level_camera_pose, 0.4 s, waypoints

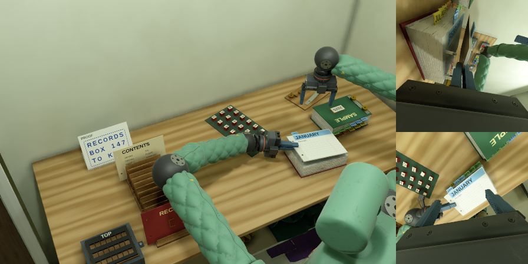R 468 1130 1331, 0 100 0, 100 0 -9, 102. L 392 1288 1236, 99 10 -1, 10 -99 3, 5. Base. Camera 1388, 0 70 72, 100 1 0
R617783583500600500600500491102 L598822559599510499510401503005 B500500500

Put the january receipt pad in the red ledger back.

R617782583 L599823560600510499510401503000
